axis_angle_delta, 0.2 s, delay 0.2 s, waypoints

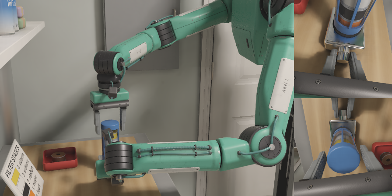R 597 217 1003, 2 -1 -100, 92 40 1, 69. L 583 283 877, 16 -76 -62, -98 -22 1, 26. Camera 470 1197 1387, 1 -96 -28, -100 -1 -1

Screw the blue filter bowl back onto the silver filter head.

right position: 0.0 0.0 0.0; rotation: -0.01 0.01 1.00 46.5
left position: 0.0 0.1 0.0; rotation: -0.93 -0.35 0.15 0.7; gripper: 0.0
